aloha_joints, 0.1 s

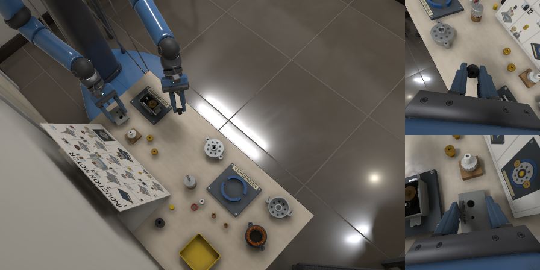R joints -4 -18 100 -13 -41 -161, 459 -220 832, 66 -10 -74, -15 -99 0, 53. L joints -20 24 63 22 -45 149, 667 -62 909, 54 -47 -69, -66 -75 -1, 23. Torso joints 771. Base. Camera 1221 -384 2146, -31 22 -92, 74 67 -9
[-0.353, 0.419, 1.093, 0.377, -0.777, 2.596, 0.25, -0.075, -0.316, 1.748, -0.225, -0.723, -2.805, 0.56, 0.771, 0.000, 0.000, 0.000]

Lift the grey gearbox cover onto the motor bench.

[-0.353, 0.417, 1.097, 0.376, -0.778, 2.597, 0.16, -0.077, -0.307, 1.703, -0.236, -0.692, -2.790, 0.43, 0.771, 0.000, 0.000, 0.000]
